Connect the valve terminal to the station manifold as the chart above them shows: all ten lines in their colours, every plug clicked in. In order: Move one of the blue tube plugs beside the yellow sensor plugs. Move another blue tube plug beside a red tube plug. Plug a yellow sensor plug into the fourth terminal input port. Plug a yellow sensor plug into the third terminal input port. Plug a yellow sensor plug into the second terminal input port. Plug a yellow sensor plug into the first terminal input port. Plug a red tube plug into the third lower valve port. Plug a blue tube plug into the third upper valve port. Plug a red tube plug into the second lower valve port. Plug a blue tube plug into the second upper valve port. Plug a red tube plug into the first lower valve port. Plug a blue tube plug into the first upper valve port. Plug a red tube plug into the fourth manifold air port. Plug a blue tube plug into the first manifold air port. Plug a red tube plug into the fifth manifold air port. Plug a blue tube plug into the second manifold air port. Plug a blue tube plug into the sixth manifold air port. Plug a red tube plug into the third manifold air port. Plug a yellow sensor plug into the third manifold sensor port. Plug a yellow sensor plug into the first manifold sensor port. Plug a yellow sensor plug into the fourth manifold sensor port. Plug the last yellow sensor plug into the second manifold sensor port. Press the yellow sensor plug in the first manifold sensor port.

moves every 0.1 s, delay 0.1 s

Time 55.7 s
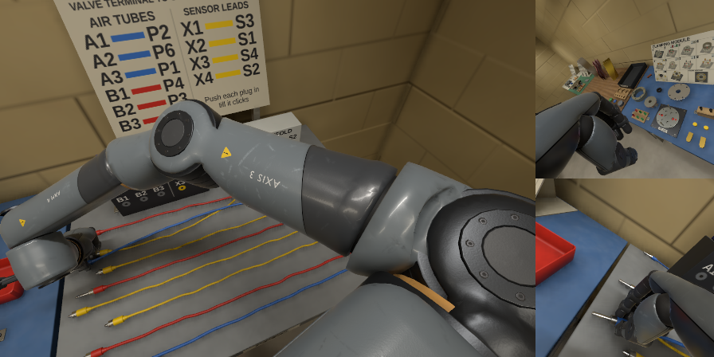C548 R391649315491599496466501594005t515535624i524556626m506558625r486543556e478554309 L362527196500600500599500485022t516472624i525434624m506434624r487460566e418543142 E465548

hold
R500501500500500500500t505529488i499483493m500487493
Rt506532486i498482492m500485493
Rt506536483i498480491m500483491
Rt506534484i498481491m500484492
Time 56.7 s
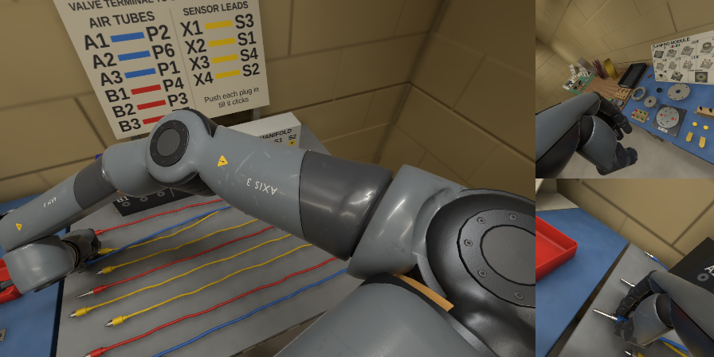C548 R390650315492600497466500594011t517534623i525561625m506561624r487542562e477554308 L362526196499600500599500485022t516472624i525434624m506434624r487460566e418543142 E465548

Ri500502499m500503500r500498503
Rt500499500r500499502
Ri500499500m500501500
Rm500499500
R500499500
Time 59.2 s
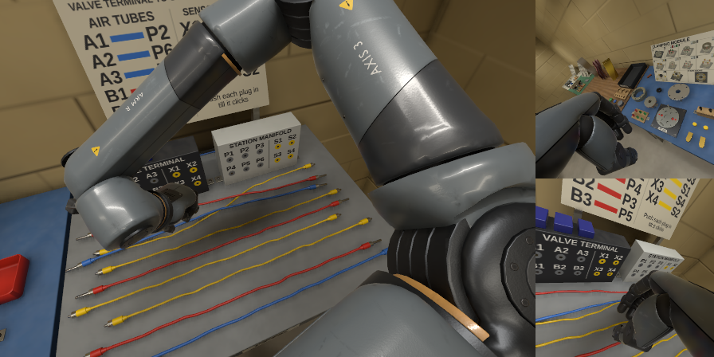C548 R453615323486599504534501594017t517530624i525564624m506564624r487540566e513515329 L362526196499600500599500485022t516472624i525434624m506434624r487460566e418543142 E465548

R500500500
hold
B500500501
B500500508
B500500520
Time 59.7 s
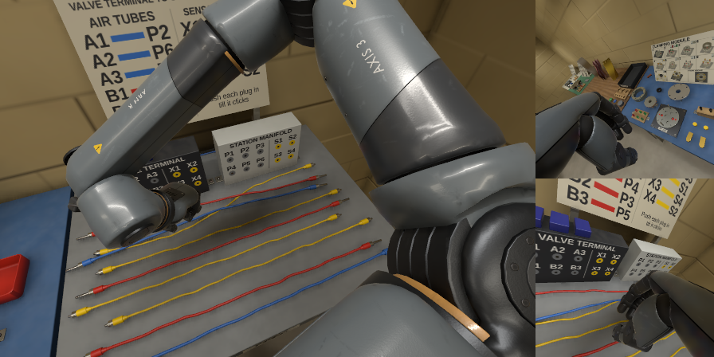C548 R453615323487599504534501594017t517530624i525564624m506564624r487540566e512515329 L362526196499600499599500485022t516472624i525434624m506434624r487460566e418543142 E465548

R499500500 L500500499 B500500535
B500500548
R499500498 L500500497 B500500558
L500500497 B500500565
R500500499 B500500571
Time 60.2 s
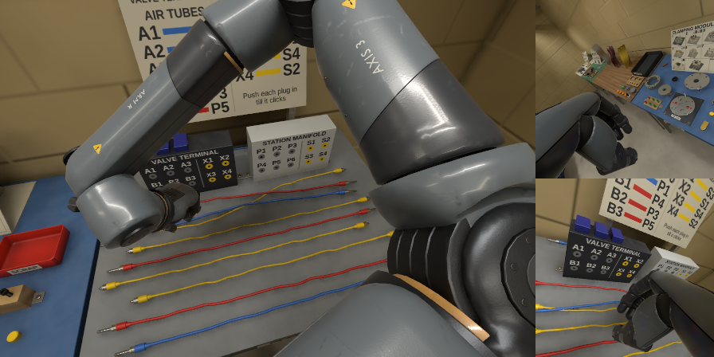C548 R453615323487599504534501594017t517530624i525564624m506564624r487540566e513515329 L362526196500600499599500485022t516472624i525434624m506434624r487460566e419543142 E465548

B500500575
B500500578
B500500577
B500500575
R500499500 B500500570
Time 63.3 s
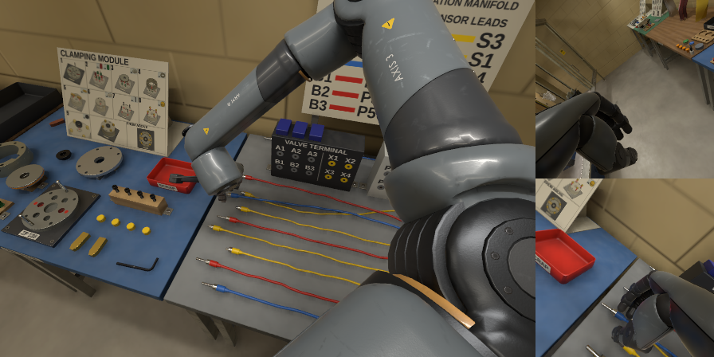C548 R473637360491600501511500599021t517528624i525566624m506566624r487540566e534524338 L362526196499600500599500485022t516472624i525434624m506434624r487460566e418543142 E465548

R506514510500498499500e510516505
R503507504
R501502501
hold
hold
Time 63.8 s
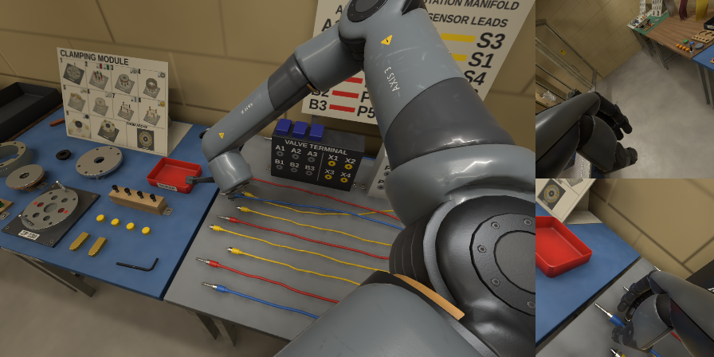C548 R475643364492600500508500600021t517528624i525566624m506566624r487540566e536528339 L362526196499600500599501485022t516472624i525434624m506434624r487460566e418543142 E465548

R499501502500502500500t500502500i500501500
R498503504500504500500t501507499i500499500m500498500r500500499
R498506507500507500500t500502500r500500501
R497508508500509500500t500504499r500501500
R498510506500507500500t500498500i500499500r500500501
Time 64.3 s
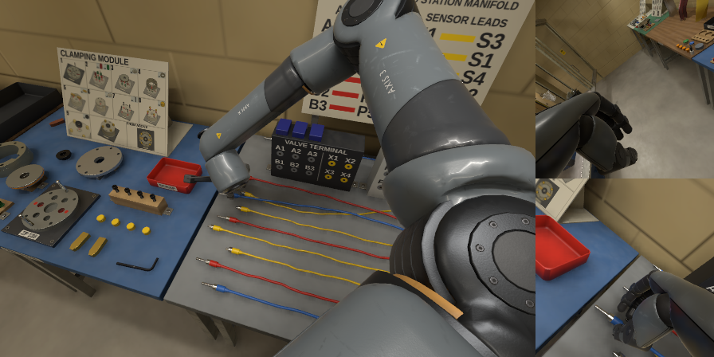C548 R475644366492600501516500599016t517532623i525565624m506564624r487540567e533531340 L362526196499600500599501485022t516472624i525434624m506434624r487460566e418543142 E465548

R498510504500504501500t500498500
R500510502
R500510501500501500500
R501508500
R500505500
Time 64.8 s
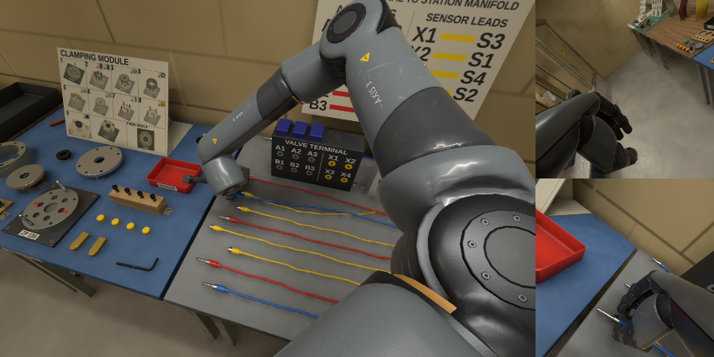C548 R474650367491600501522501598017t517530623i525564624m506564624r487540567e531535340 L362526196499600500599501485022t516472624i525434624m506434624r487460566e418543142 E465548

hold
Rm500501501
Rt500502499r500500499
Rt500506499i500498500m500498500r500500497
Rt501511497i500496499m500496499
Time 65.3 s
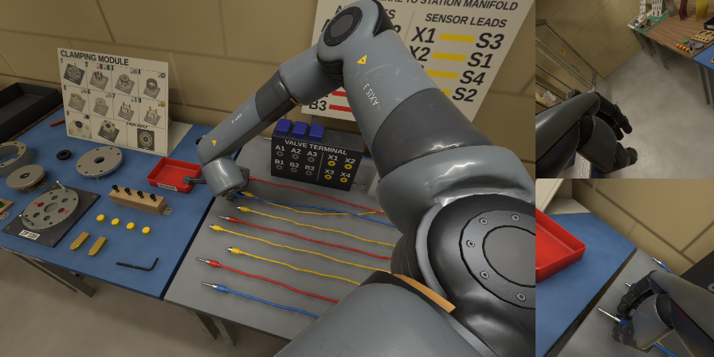C548 R474650368491600502522500598017t517530623i525564624m506563624r487540567e530535340 L362526196499600500599501485022t516472624i525434624m506434624r487460566e418543142 E465548

R500504499t502516495i499492498m500493498r500500497
R500504498t502517494i499491497m500491497r500500497
Rr500500497
Rr500500497
R500504498i499491498r500500497
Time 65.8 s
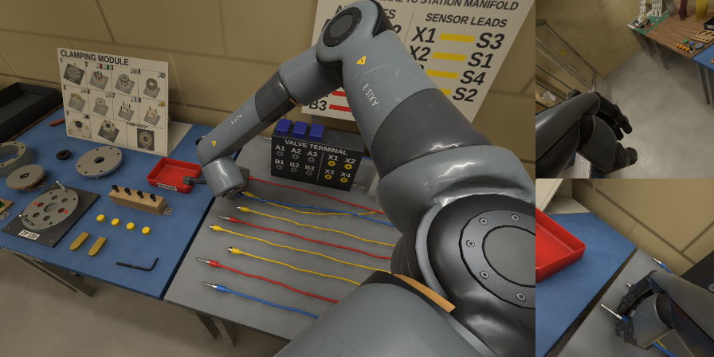C548 R474650368492600502522500598008t517537622i525562624m506561623r487540562e530536340 L362526196499600500599501485022t516472624i525434624m506434624r487460566e418543142 E465548

Ri499491497
Rm500492497r500501497
hold
hold
Rt502516494i499491497r500501499
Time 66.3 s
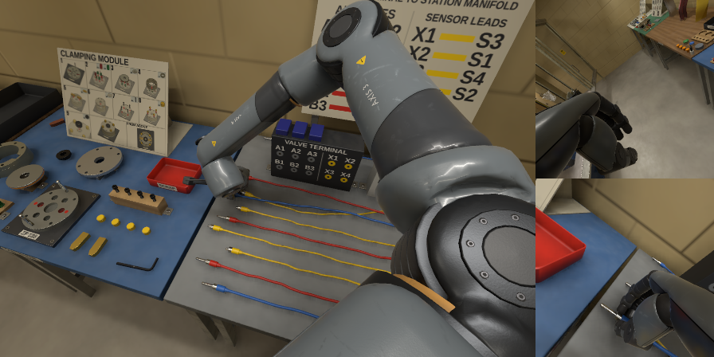C548 R474650368491600502522500598008t517537622i525562624m506561623r487541558e530536340 L362526196499600500599501485022t516472624i525434624m506434624r487460566e418543142 E465548

hold
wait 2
R500503498
R500500498
R500495498
R500488500
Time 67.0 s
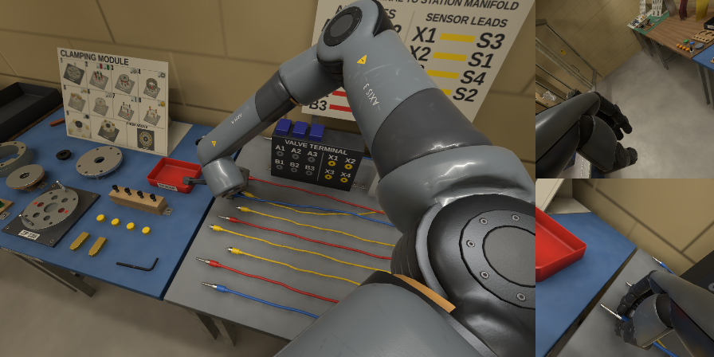C548 R474649367492600501521501598008t517537622i525562624m506561623r487542557e531535340 L362526196499600499599500485022t516472624i525434624m506434624r487460566e418543142 E465548

R500483501
R501484500
R501488500
Rt501510497i500494498m500494499r500501499
hold
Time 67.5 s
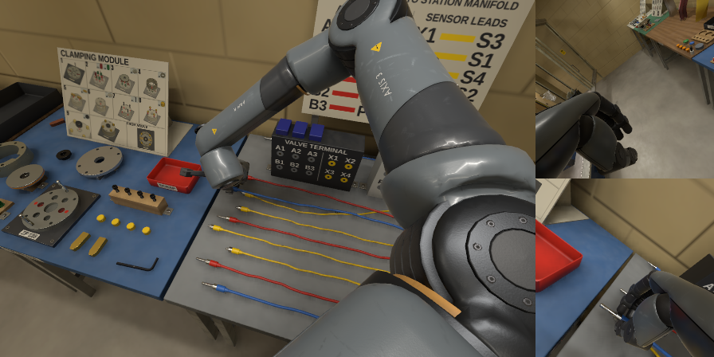C548 R474643367491600501521501598008t517537622i525562624m506561623r487542557e534531340 L362526196499600500599500485022t516472624i525434624m506434624r487460566e418543142 E465548

R500500500
hold
hold
R500496498501500502500
R499492496501501505500
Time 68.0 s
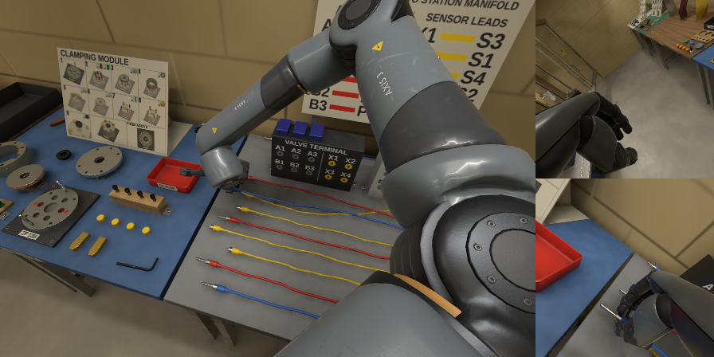C548 R474642367490600502521500598008t517536622i525561624m506561624r486543556e534530339 L362526196499600500599500485022t516472624i525434624m506434624r487460566e418543142 E465548

R499488492501502508500
R498486488501502509500
R497489485501501507500
R495496484501501504500
R494505487500502499500
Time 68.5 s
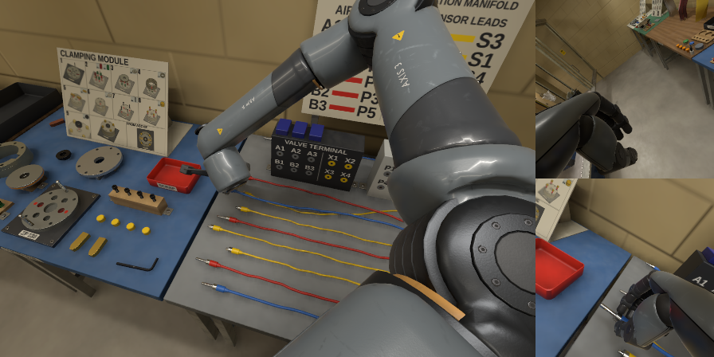C548 R472637361478597504524501597008t517536622i525561624m506561624r486543556e538527339 L362526196499600500599501485022t516472624i525434624m506434624r487460566e418543142 E465548

R494513492499503495500
R496518500498504493500
R498518507498505493500t501512496m500493497
R499515511499505495500
R501512513499504496500
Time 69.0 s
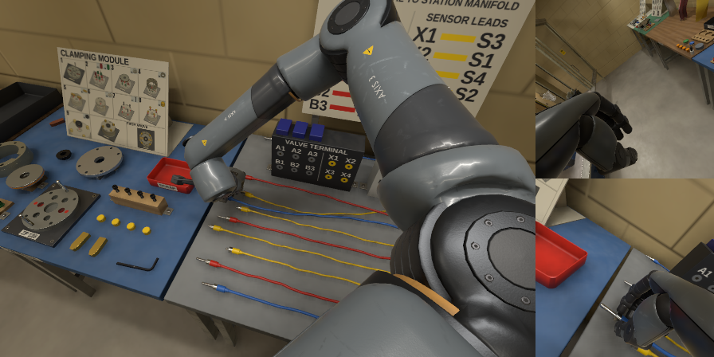C548 R471645361489599503532501595008t517536622i525561624m506560624r486543556e530534340 L362526196499600499599500485022t516472624i525434624m506434624r487460566e418543142 E465548

R502510512499503497500
R502509509500502499500
R501506505500501500500
R500504503
R500502501
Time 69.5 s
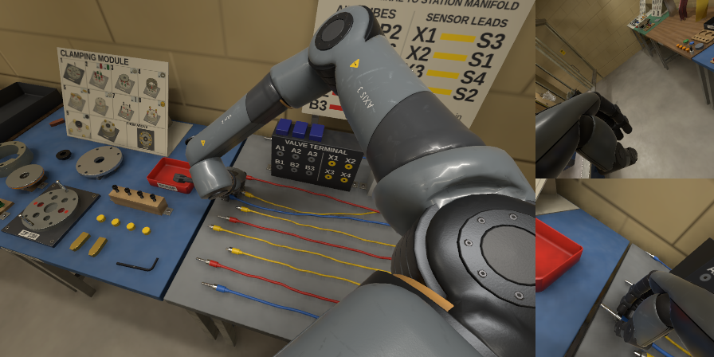C548 R471649366491600502535501594008t517536622i525561624m506560624r486543556e528537340 L362526196499600500599500485022t516472624i525434624m506434624r487460566e418543142 E465548

hold
hold
hold
Rt500506498i500497499m500496498
Rt499500500i500499500m500499500
Rt500499500i500501500m500501500
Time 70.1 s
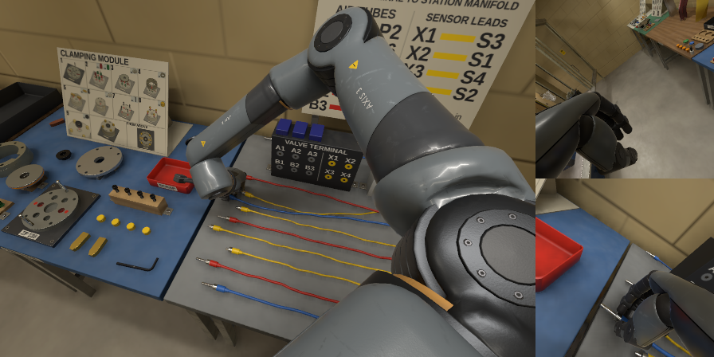C548 R471649365491600502535501594009t517535623i525562624m506561624r486543556e528537340 L362526196499600500599500485022t516472624i525434624m506434624r487460566e418543142 E465548

Rt500499500i500502500m500502500
Rt500499500
hold
hold
Ri500498500
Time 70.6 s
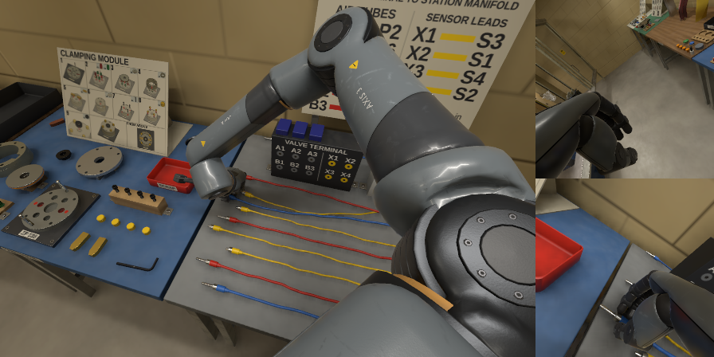C548 R471649366491600502535501594013t517533623i525563624m506563624r486543556e528537340 L362526196499600500599500485022t516472624i525434624m506434624r487460566e418543142 E465548

R500496500
R500489500
R500484500t500498500i500501500m500501500r500499504
R500483500t500497500m500502500r500497506
R500486500t500497501i500502501r500498507
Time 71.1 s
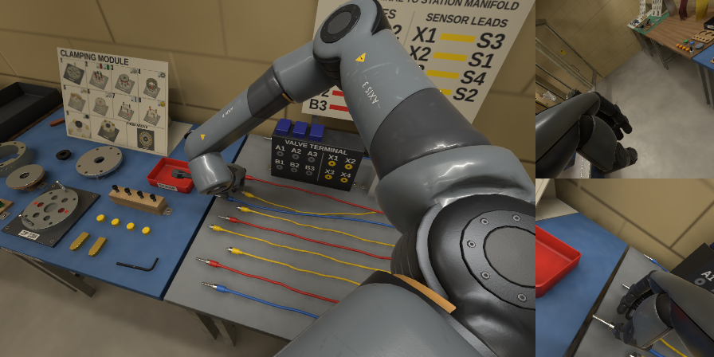C548 R471644366491600503535501594014t517532623i525563624m506563624r487542559e530534340 L362526196499600500599500485022t516472624i525434624m506434624r487460566e418543142 E465548

Rt500497501i500502501r500499506
Rr500500505
hold
hold
R500498500
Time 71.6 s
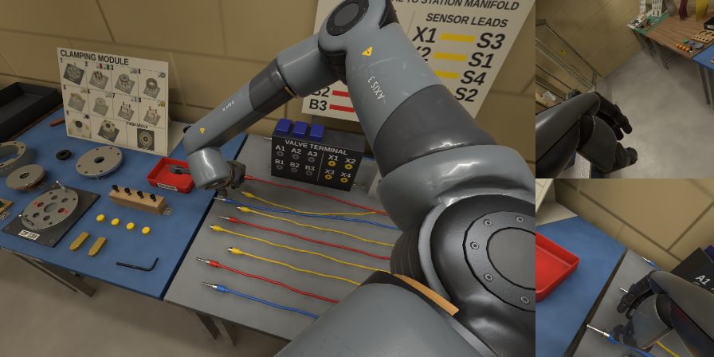C548 R471642366491600503535501594018t516529624i525564625m506564624r487540566e530533340 L362526196499600499599500485022t516472624i525434624m506434624r487460566e418543142 E465548

R500492498500500498500t500494500i501506500m500506501e497492498
R500484497499499497500t500489500i501511500m500511501
R500473498498498494500t500484500i502516500m500516500
R502466502497498492500t500482500i502518500m500518500
R507469514497497491500t500481500i502518500m500518500
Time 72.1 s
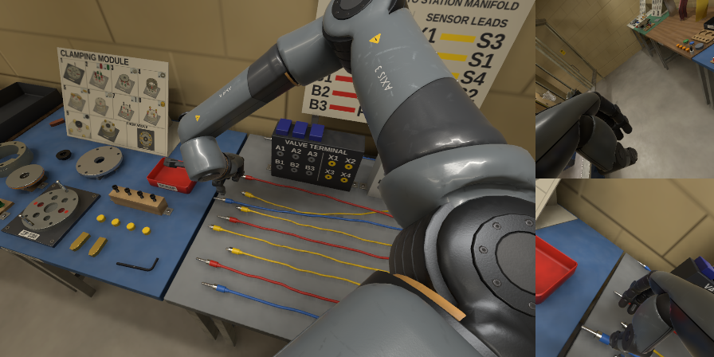C548 R472631365499600500532500595049t516514624i527580625m506580625r487540566e532526338 L362526196499600500599500485022t516472624i525434624m506434624r487460566e418543142 E465548

R512478526497497490500t500481500i502517500m500518500
R515491538497497490500t501483499i502517499m500518499
R515502547498497491500t501485498i501514499m500515500
R515507550498498494500m500510500
R515507550499499497500i500504499
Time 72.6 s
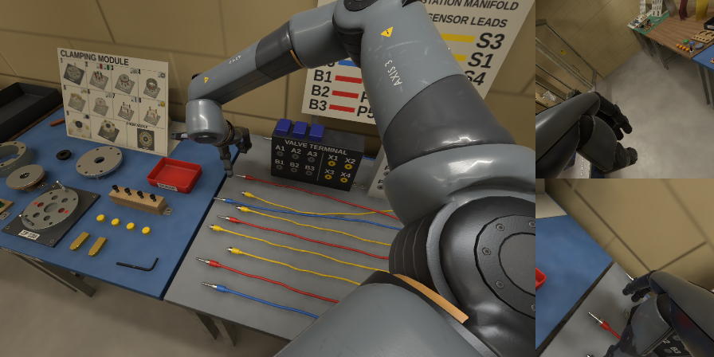C548 R479627385516599495527500596096t517489622i529605624m506606625r487540566e534528339 L362526196499600500599500485022t516472624i525434624m506434624r487460566e418543142 E465548

R517507548500499499500
R519507547
R522510545501500500500
R524515542
R526519535
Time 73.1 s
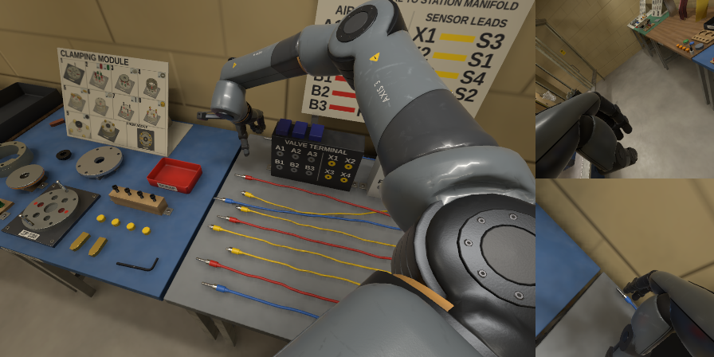C548 R490633410517598494527501596096t517487622i529606623m506607625r487540566e534538341 L362526196499600500599501485022t516472624i525434624m506434624r487460566e418543142 E465548

R526521525
R522518515
R515513507
R507506502
R502502500
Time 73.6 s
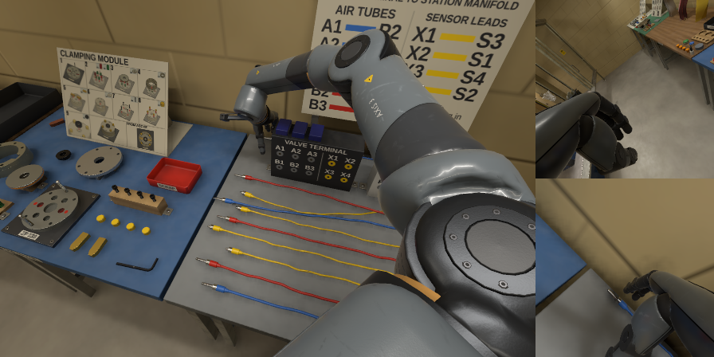C548 R499641418516599495527501596096t517487622i529606623m506607625r487540566e536544341 L362526196499600500599501485022t516472624i525434624m506434624r487460566e418543142 E465548

hold
hold
R502502501
R503504502
R505507504
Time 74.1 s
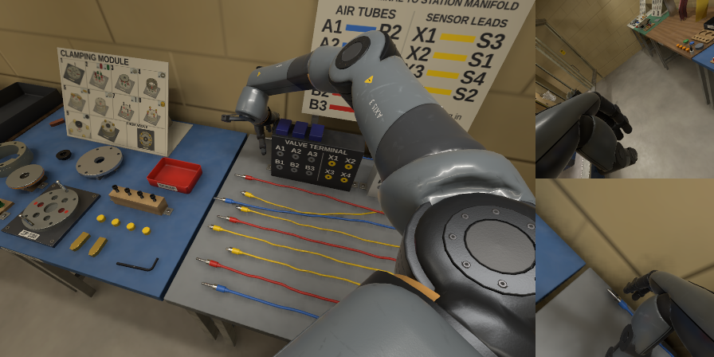C548 R500642418516599495527500596096t517487622i529606623m506607625r487541566e537545341 L362526196499600500599500485022t516472624i525434624m506434624r487460566e418543142 E465548

R506509505
R505510504
R503511502
R501510501
R500510500
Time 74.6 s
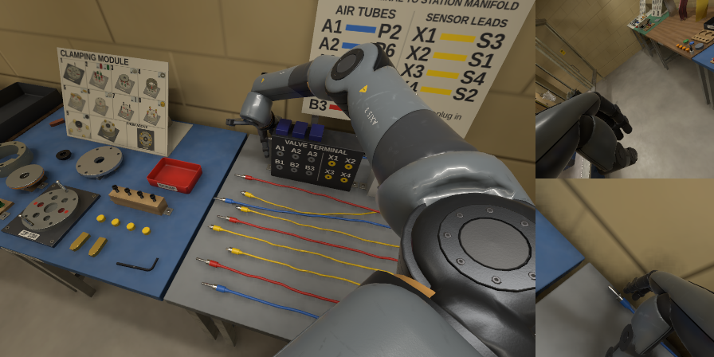C548 R502647420516599495527501596096t517487622i529606623m506607625r487540566e536550341 L362526196499600500599500485022t516472624i525434624m506434624r487460566e418543142 E465548

R500508500
R500505500
R500503500
hold
Ri500498501
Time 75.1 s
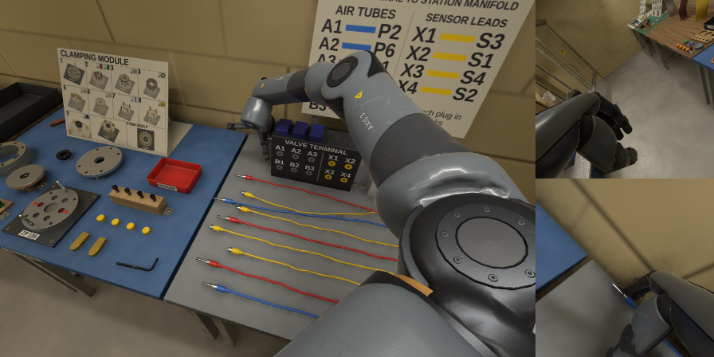C548 R502649420516599495527500596096t517487622i529608623m506607625r487540566e535551341 L362526196499600500599500485022t516472624i525434624m506434624r487460566e418543142 E465548

hold
Ri499494502m500499500
Rt500505502i500498501m500494500
R500500500500501500500t500511502m500488500
R501499501m500489500
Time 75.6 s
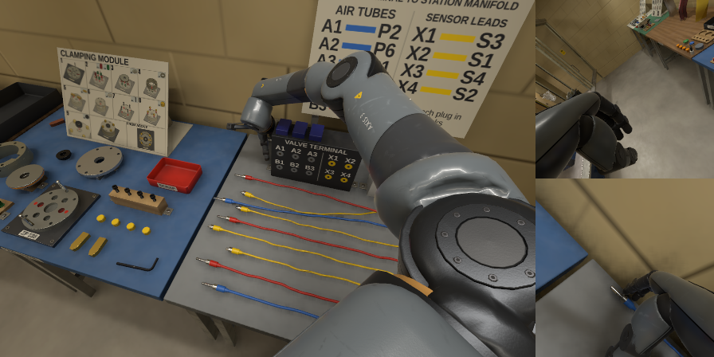C548 R502650420516599495528500596095t517492623i529605624m506601625r487540566e535551341 L362526196499600500599500485022t516472624i525434624m506434624r487460566e418543142 E465548

R501498501500501500500t499511500m500489500
R501498501500502501500t499510500m500488500
Rt500510500m500488500
R501500501501501501500t500512500m500488500
R500500500501501501500t500513500m500500499
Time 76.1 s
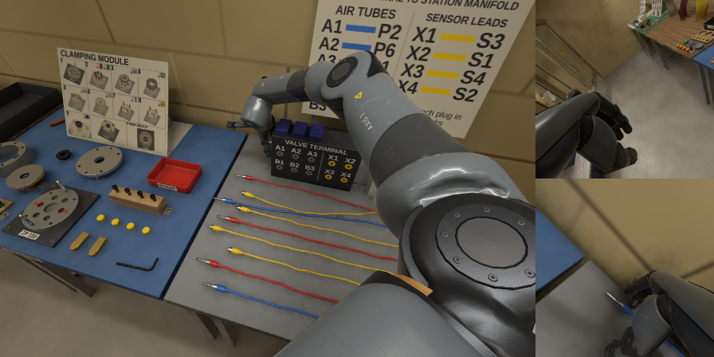C548 R503649421515599496530500595070t517508624i529606623m506584625r487540566e535551341 L362526196499600500599500485022t516472624i525434624m506434624r487460566e418543142 E465548

R500500500500502500500t500513500m500504500
R500500500500502500500t500510500m500505500
R501500501t500508500
R501499501500501501500t500508500
R501499501500502501500t500499499i500497501m500497500
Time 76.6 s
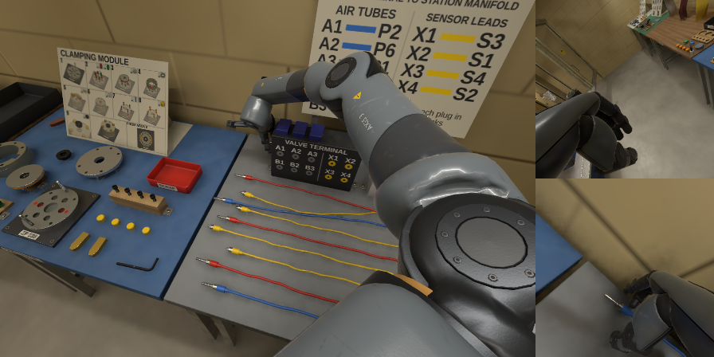C548 R503649421514599495532500595056t517524624i529606623m506587625r487540566e535552341 L362526196499600500599500485022t516472624i525434624m506434624r487460566e418543142 E465548

Rt501506498i499493502m500492499r500500498
R500501500500501501500t500501500i500496501m500495500r500500501
R501500501501501501500t500499500i499493500m500492500r500500501
R501500501501502501500t499498501i499490500m500500501r500500501
Rt499500500i499489499m500501500
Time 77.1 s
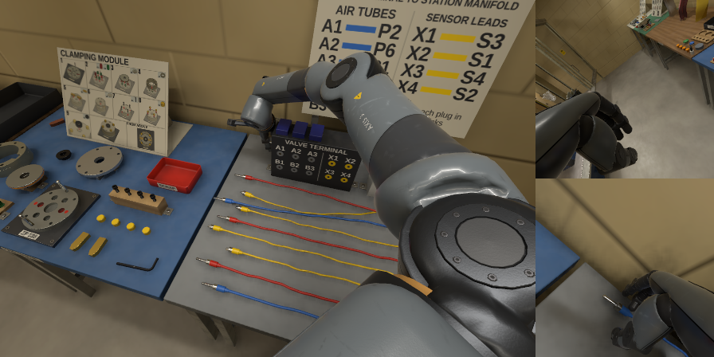C548 R503649421513599496535499594046t517525623i528595625m506579625r487540567e535552341 L362526196499600500599500485022t516472624i525434624m506434624r487460566e418543142 E465548

R500501500500501500500t500501500i499489500
R501501501500501500500t500502500i499489500
R501500501500502501500i499487500
Ri499489500
R501500501500501501500t500501500i499488500
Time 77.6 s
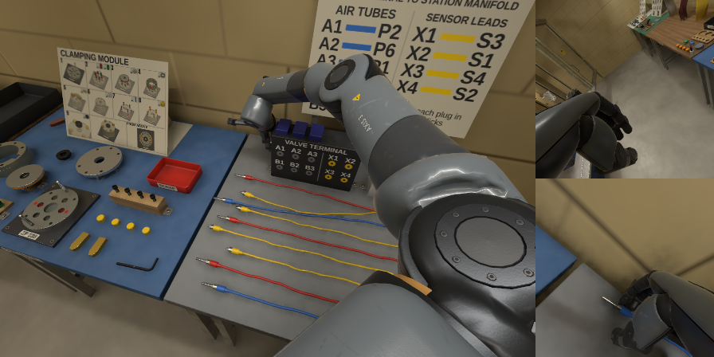C548 R503649422512599496538500593036t517526624i526577625m506582624r487541567e534552341 L362526196499600500599500485022t516472624i525434624m506434624r487460566e418543142 E465548

R501501501500502501500t500499500i499494500m500499500
Rt501508498i500497499m500494499r500500498
R500501500501501500500t502517495i500495498m500489498r500500497
R501501501501501501500t502522493i499493498m500488498r500500497
R501501501500502501500r500500497
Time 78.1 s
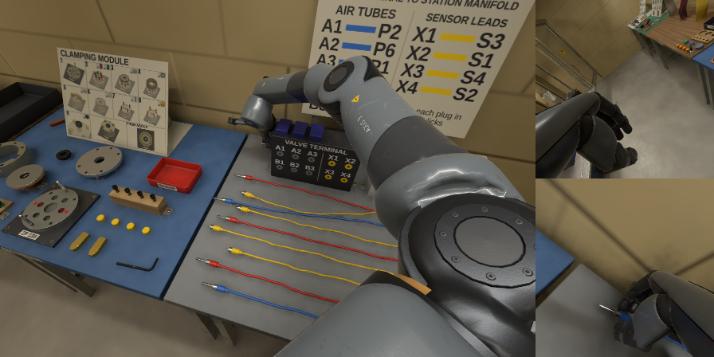C548 R503650422510599496540499592012t518541620i525567623m506572623r487541564e534553341 L362526196499600500599500485022t516472624i525434624m506434624r487460566e418543142 E465548

R501502501t499487504i500500502m500500502r500500503
R500504500501501501500i500505502m500499502
Rm500498501
R501503500m500496500r500500501
R501502500500500500500i500498500m500497500
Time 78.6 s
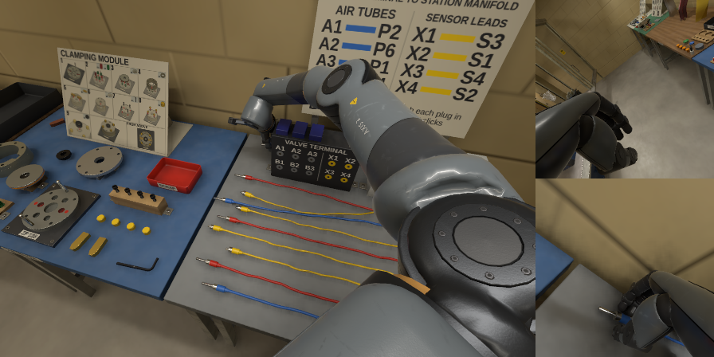C548 R504650423510599496542499591022t517529623i526569625m506568624r487540567e534554341 L362526196499600500599500485022t516472624i525434624m506434624r487460566e418543142 E465548

Rt499498500i500496500
Rt499498500
Rt499502500i500496500m500497500
Rt500504500i499494500m500495500
R500503499
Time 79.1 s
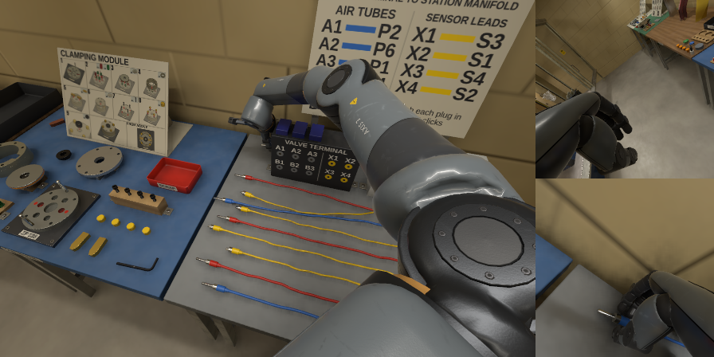C548 R504650423510599496542499591018t517530623i525565625m506565624r487540567e533554341 L362526196499600500599500485022t516472624i525434624m506434624r487460566e418543142 E465548

Rt500504500i499493499m500495500
Rt500504500i499493499m500495500
Rt500499500i499493499m500501500
Rm500501500
Rt500502500i500499500m500497499
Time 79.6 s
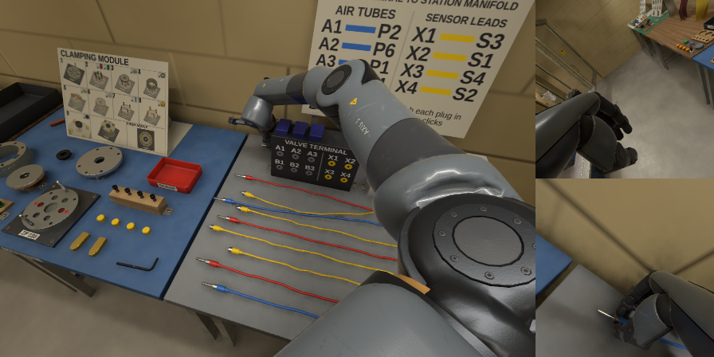C548 R504650423510599496542499591012t517531623i524558625m506563625r487540567e533554341 L362526196499600500599500485022t516472624i525434624m506434624r487460566e418543142 E465548

Rt501508498i500499499m500495498r500500498
Rt501512497i500497499m500493498r500500497
Ri500496498m500495498
Rr500500497
Ri500495498m500495498r500500497
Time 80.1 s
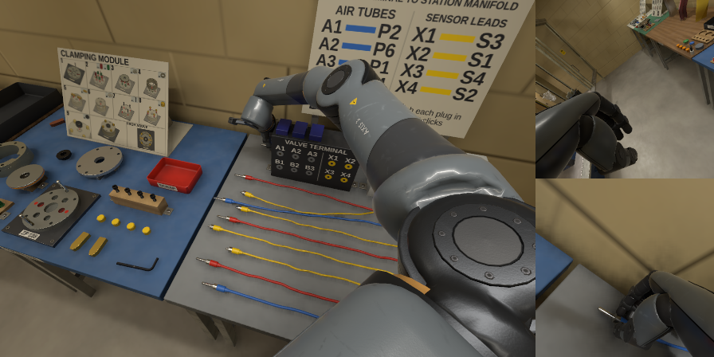C548 R504650423510599496542499591009t517534623i525558624m506560624r487540564e533554341 L362526196499600500599500485022t516472624i525434624m506434624r487460566e418543142 E465548

hold
Rr500500497
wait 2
Rr500501497
R500502500
R498500500
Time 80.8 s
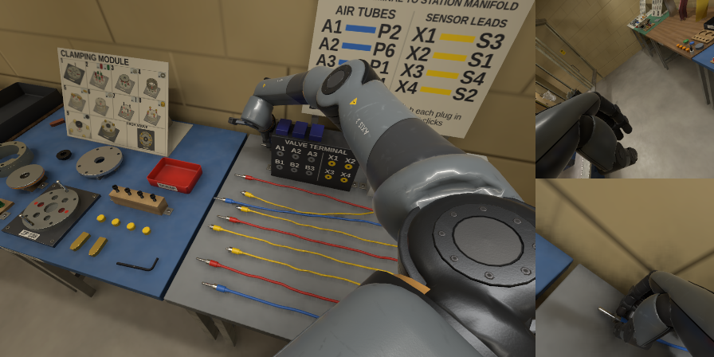C548 R504650423510599496542499591009t517534623i525558624m506560624r487541558e533554341 L362526196499600500599500485022t516472624i525434624m506434624r487460566e418543142 E465548

R495499500
R489498500r500501499
R484497501
R481498501
R481500501
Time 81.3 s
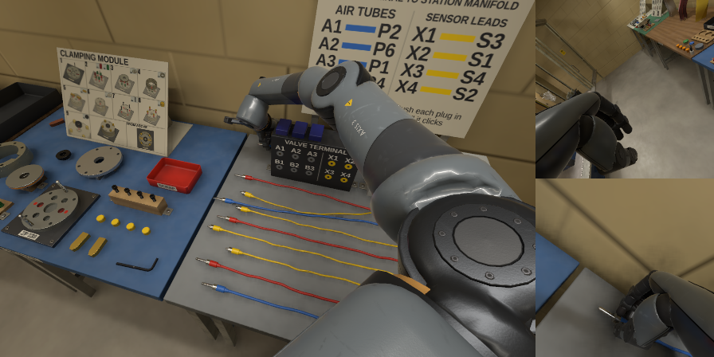C548 R498650423510599496542500591009t517534623i525558624m506560624r486542556e529556340 L362526196499600499599501485022t516472624i525434624m506434624r487460566e418543142 E465548

R484500501
R489500501
R494500500
hold
hold
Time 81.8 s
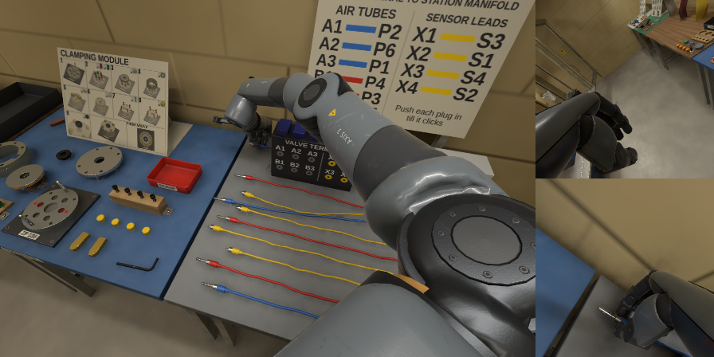C548 R492650423510599496542500591009t517534623i525558624m506560624r486542556e524559339 L362526196499600499599500485022t516472624i525434624m506434624r487460566e418543142 E465548

Rt501507498i500497499m500497499
Rt500502500i500499500m500499500
R500500501t500499500i500501500m500501500
Rt500499500i500501500m500501500
Rt500498500i500502500m500502500
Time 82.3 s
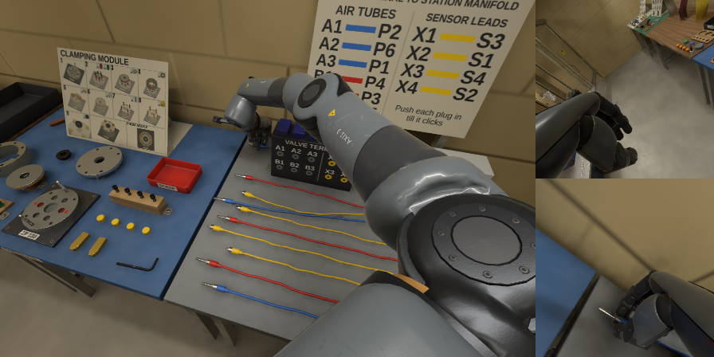C548 R492650423510599496542499591011t517532624i525559624m506561625r486542556e524559339 L362526196499600500599500485022t516472624i525434624m506434624r487460566e418543142 E465548

Rt500498500i500503500m500503500
Rt500496500i500505500m500504500r500500501
Rr500499504
Ri500504500r500498506
Rr500498507
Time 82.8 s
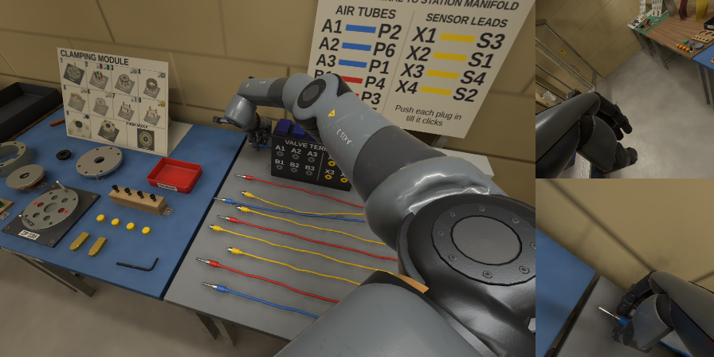C548 R492650423510599496542499591020t517528623i525565624m506566625r487541560e524559339 L362526196499600500599500485022t516472624i525434624m506434624r487460566e418543142 E465548

Rr500499505
Rr500500504
R501500500501500501500
R502501499502499505500r500500502
R504502499504499510500
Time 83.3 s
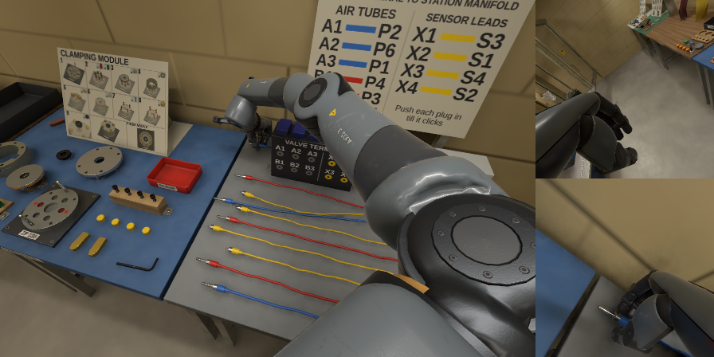C548 R492650423507600498542499591021t517528623i525566624m506566625r487540566e526557340 L362526196500600500599500485022t516472624i525434624m506434624r487460566e418543142 E465548

R505503499504499512500
R505503498504498511500
R503503499502499507500
hold
Rm500501500
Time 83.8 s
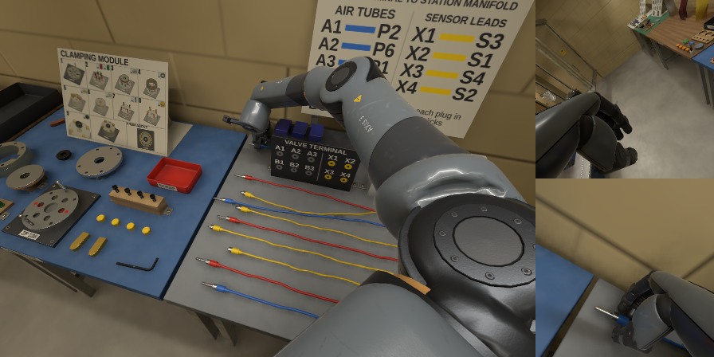C548 R493650423491600503540500592021t517528623i525566624m506565624r487540567e535553342 L362526196499600500599501485022t516472624i525434624m506434624r487460566e418543142 E465548

hold
Rt500503500i500498500m500498500
R500503499t500505500i500496500m500496501
R500504499
Rt500505500i500496500m500496500
